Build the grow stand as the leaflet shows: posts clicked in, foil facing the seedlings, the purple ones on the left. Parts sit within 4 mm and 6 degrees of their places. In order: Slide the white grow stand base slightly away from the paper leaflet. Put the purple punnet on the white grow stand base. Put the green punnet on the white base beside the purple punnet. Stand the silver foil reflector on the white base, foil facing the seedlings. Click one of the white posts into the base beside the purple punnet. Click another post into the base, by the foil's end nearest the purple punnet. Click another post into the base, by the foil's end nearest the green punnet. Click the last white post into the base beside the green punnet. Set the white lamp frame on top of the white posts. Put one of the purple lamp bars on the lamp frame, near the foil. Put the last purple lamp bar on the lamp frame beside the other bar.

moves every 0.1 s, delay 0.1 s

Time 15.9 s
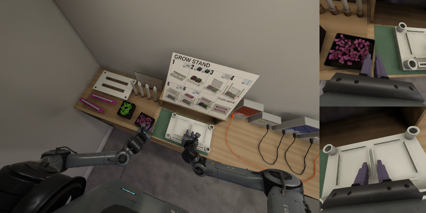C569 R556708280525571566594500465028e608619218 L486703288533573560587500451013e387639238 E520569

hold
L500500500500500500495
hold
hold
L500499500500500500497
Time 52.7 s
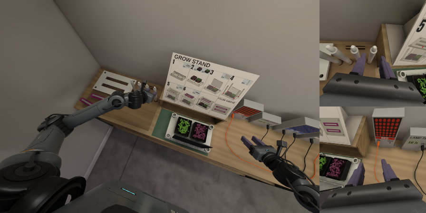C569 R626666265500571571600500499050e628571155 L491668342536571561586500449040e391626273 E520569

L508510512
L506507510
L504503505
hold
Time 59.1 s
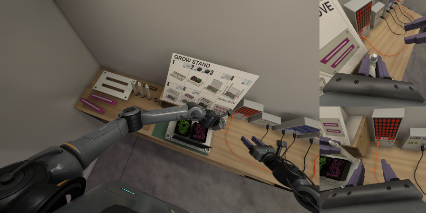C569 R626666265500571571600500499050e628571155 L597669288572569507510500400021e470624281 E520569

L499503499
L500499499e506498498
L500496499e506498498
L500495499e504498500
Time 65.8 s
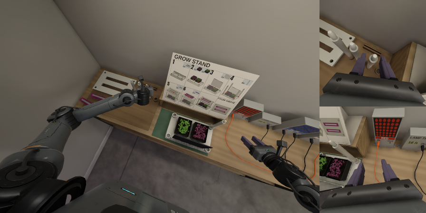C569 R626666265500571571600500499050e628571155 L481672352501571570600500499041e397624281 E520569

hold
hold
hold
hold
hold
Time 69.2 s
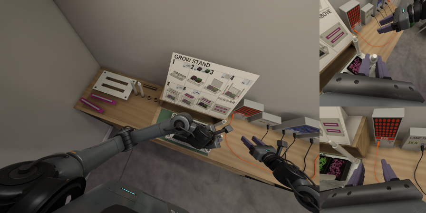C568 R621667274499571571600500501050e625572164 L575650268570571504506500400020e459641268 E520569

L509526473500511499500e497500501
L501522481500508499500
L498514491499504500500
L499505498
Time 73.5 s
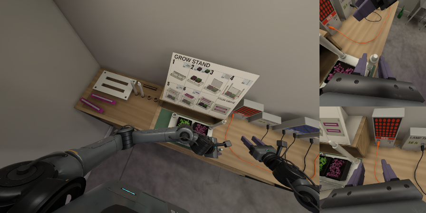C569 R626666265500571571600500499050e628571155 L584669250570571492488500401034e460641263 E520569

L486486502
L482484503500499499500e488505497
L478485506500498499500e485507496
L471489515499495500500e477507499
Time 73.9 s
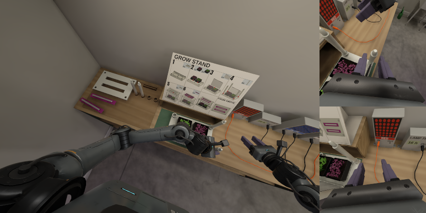C569 R626666265500571571600500499050e628571155 L576662251571570493489501401034e454643262 E520569

L464494525500491500500e469506502
L461498531500489500500e463505502
L461501534500489500500e462504502
L462502535500489500500e462501502
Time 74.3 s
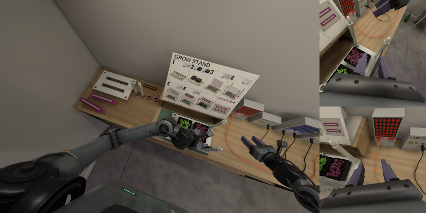C569 R626666265500571571600500499050e628571155 L559661265571570503505500400034e439646263 E520569

L461503536500488500506e462499501
L461503536500488500500e463498500
L461503536500488501500e465496500
L461502536500488501500e465494500
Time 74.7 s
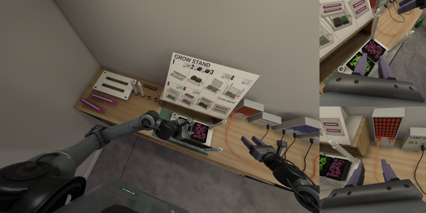C569 R626666265500571571600500499050e628571155 L541662281569571516523500403034e422645264 E520569

L461502536500488500500e465493499
L460503535500488500500e466493498
L460502535500488501500e468491498
L460502535500488501500e470489498
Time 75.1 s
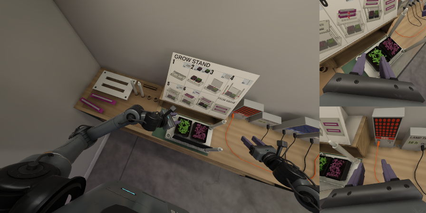C568 R621667274499571571600500501050e625571164 L518663304564571530542500409040e402642268 E520569

L460502536500488500500e470488497
L460502535500488500500
L460502535500487500500
L459502535500487500500
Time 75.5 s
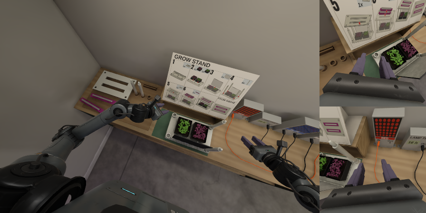C569 R626666265500571571600500499050e628571155 L506664313558571540557500418040e394635262 E520569

L458503534500488500500
L459502534500488501500e478488495
L459502534500488500500e482489495
L459502534500488500500e482488496
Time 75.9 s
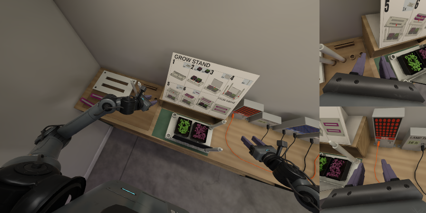C569 R626666265500571571600500499050e628571155 L487665328549571550571500430040e383629260 E520569

L458502533500488500500e484487497
L459502533501488500500e485487497
L461502531501489500500e488489497
L467502525500491500500
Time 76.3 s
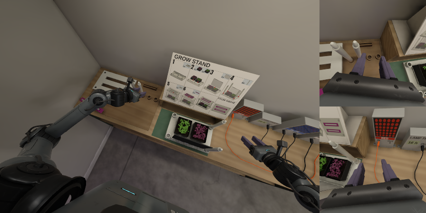C569 R626666265500571571600500499050e628571155 L469665343540571558583500444040e377624259 E520569

L476501518500493500500
L488500510
hold
L500500500
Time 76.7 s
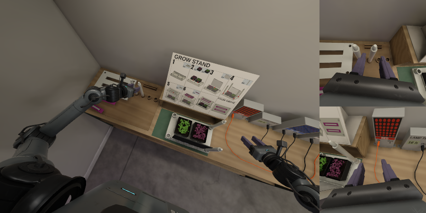C569 R626666265500571571600500499050e628571155 L462666348536571561586500449040e375622259 E520569

hold
L501501500
L504504505
L507508511500499500500
L509511515
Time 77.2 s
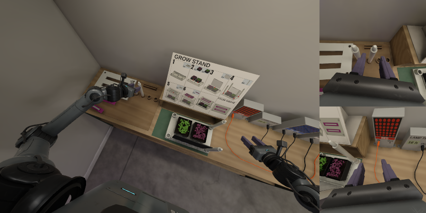C569 R626666265500571571600500499050e628571155 L464668351536571561586500450040e378624260 E520569

L509512515
L507509513
L506507510
hold
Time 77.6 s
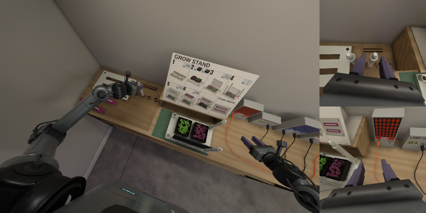C569 R626666265500571571600500499050e628571155 L467672356536571561586500450040e383627264 E520569

L501501501
hold
L500500500501500500460
hold
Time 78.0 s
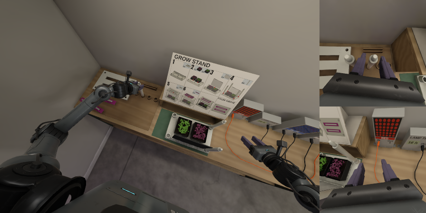C569 R626666265500571571600500499050e628571155 L468672357536570561586500450040e383627264 E520569

hold
hold
hold
hold
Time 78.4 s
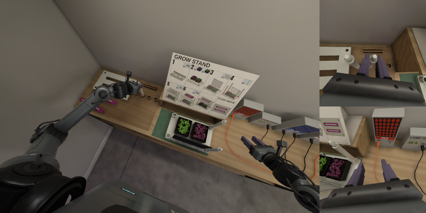C569 R626666265500571571600500499050e628571155 L468672357536570562586500450021e383627263 E520569

hold
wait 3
L499491500
L500482500
L502479498500501501500e501498505
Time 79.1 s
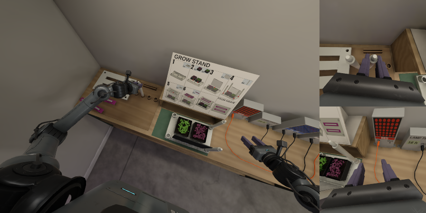C569 R626666265500571571600500499050e628571155 L467668357536570562586500450021e383626264 E520569

L506481492500503500500
L514484481499508500500
L521487472500513500500
L526491465500516500500
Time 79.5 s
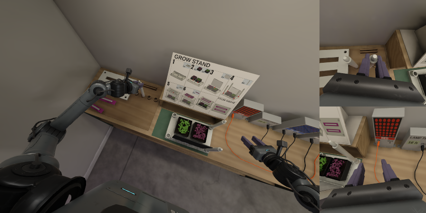C569 R626666265500571571600500499050e628571155 L473661349542570557580501440021e382625265 E520569

L529496460500518500500
L530497459500518499500e501503497
L530498458499518499500e503505498
L529499458499518500500e505504500
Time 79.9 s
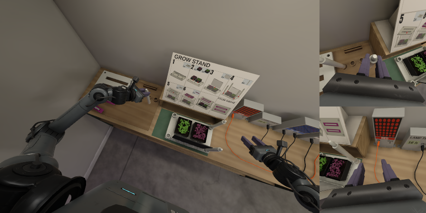C569 R626666265500571571600500499050e628571155 L486659330557570543561500420021e382625264 E520569

L528499459500518500500
L528499458500518500500
L528499457500518500500
L527499456500518499500
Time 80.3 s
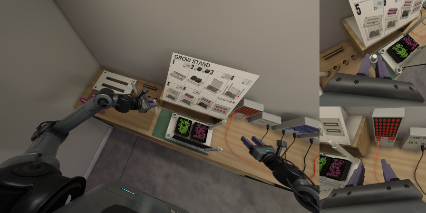C569 R626666265500571571600500499050e628571155 L499659311566570526536500407021e385628266 E520569

L526499456500517500500
L526499455500517500500
L525499454499518500500
L523501453499518500500e520512503
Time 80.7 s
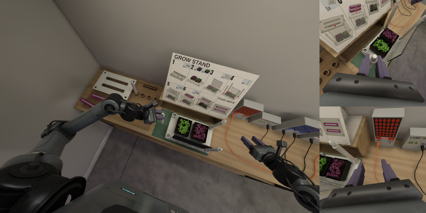C569 R626666265500571571600500499050e628571155 L510659291571570507510500401021e392631268 E520569

L521503455500516500500
L516505462500513500500
L511504474500509500500
L505503487
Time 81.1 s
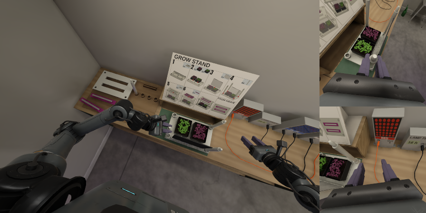C569 R626666265500571571600500499050e628571155 L517661274571570493490500401021e399636268 E520569

L502501496499501500500
hold
hold
L500505500
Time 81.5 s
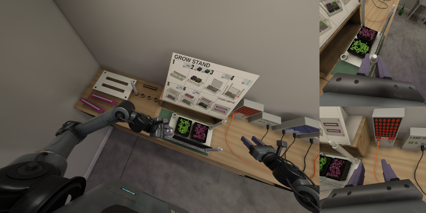C569 R626666265500571571600500499050e628571155 L518661273571570492489500401021e400636268 E520569

L500510500500500499500
L500512499
L499513500
L500513500
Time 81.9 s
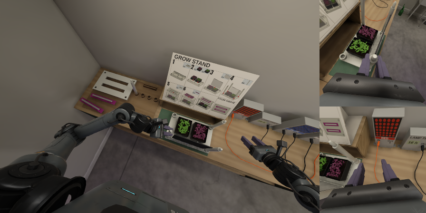C569 R626666265500571571600500499050e628571155 L518666273571570492489500401021e398637264 E520569

L500511500
L500508500
L500506500
L500506500
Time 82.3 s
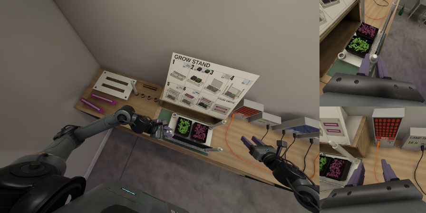C569 R626666265500571571600500499050e628571155 L518669273571570492489500401021e397637263 E520569

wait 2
L499508500
L499511500
L499514500
L498516499
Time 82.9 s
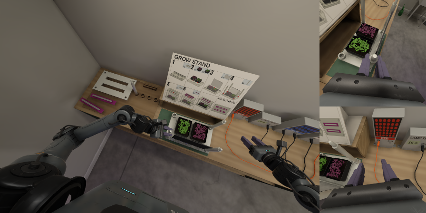C569 R626666265500571571600500499050e628571155 L518669273572569491489500401021e397637262 E520569

L498516500
L498515500
L498510500
L499504500
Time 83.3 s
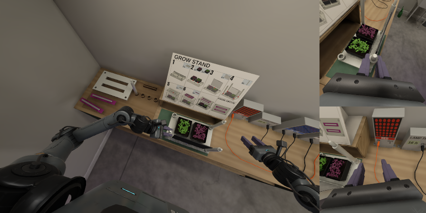C569 R626667265500571571600500499050e628571155 L518669273573567491488500401021e396637261 E520569

L499500500
L499496500
hold
L499496501
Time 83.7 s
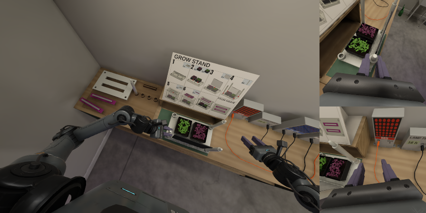C569 R626666265500571571600500499050e628571155 L518668273572569492489500401021e397637263 E520569

hold
hold
L499498500
hold
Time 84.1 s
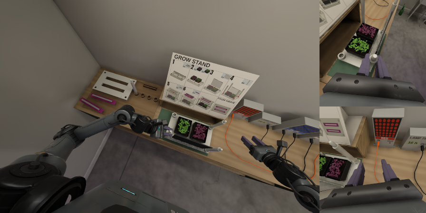C569 R626666265500571571600500499050e628571155 L518668273571570492489500401021e397637263 E520569

hold
L499501500
L499503500500500501513
L499502500
